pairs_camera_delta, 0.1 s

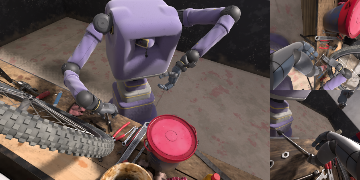R -139 134 858, -8 71 70, 94 -17 28, 32, tips 17 16 106, 26 63 107, 7 63 107. L 132 -43 827, -94 19 -27, -3 -86 -51, 34, tips 17 -15 105, 26 -65 106, 7 -65 106. Camera 757, 7 -70 -71

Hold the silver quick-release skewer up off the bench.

R: position x=+6 y=+18 z=-7 rotation rx=+0.5 ry=-0.1 rz=+0.1 grip=-1 thumb thumb_x=+0 thumb_y=+0 thumb_z=+0 index index_x=+0 index_y=+0 index_z=+0 middle middle_x=+0 middle_y=+1 middle_z=+0 | L: position x=+0 y=+0 z=+0 rotation rx=+0.0 ry=+0.0 rz=+0.1 thumb thumb_x=+0 thumb_y=+0 thumb_z=+0 index index_x=+0 index_y=+0 index_z=+0 middle middle_x=+0 middle_y=+0 middle_z=+0
